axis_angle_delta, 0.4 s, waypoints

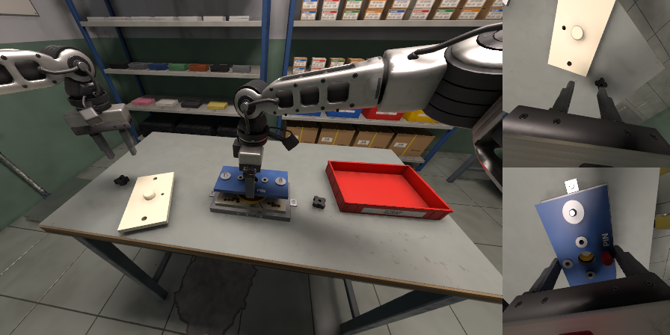R 452 5 84, -1 0 -100, -99 12 1, 95. L 499 370 133, 0 1 -100, -38 93 1, 43. Base. Head 1 40. Camera 126 2 400, 76 2 -65, 2 -100 0

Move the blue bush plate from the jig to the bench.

right position: 0.0 0.0 5.0; rotation: 0.25 -0.36 0.90 0.5; gripper: 8.5
left position: -0.8 -7.0 1.0; rotation: 0.00 0.01 -1.00 49.5
base: 0.0 0.0 0.0
head: 0.3 -0.2
